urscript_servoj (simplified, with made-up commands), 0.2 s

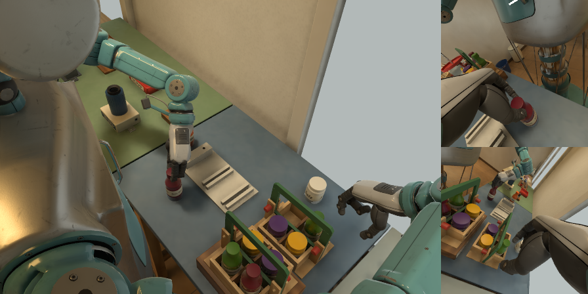R joints 69 28 -48 57 93 -94 -70, 536 -199 211, -11 0 -99, -6 100 1, 29, tips 15 17 124, 15 77 125, 6 43 74. L joints 48 54 -70 115 96 -68 -49, 279 162 108, -25 5 -97, 19 98 0, 13, tips 15 -26 124, 15 -65 125, 6 -43 73. Torso joints 359. Base. Camera 125 -383 831, 32 58 -75, 89 -47 1
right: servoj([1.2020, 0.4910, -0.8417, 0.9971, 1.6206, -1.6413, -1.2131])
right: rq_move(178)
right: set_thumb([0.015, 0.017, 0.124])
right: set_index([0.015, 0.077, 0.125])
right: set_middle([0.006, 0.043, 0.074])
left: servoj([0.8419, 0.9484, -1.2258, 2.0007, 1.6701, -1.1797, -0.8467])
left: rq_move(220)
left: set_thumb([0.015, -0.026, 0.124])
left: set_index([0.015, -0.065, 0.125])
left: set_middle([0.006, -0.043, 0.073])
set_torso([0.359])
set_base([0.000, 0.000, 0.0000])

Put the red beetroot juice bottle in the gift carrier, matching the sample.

right: set_thumb([0.015, 0.016, 0.124])
left: servoj([0.8430, 0.9473, -1.2255, 2.0009, 1.6705, -1.1806, -0.8450])
left: rq_move(255)
left: set_thumb([0.017, -0.051, 0.117])
left: set_index([0.019, -0.041, 0.116])
left: set_middle([0.007, -0.043, 0.071])
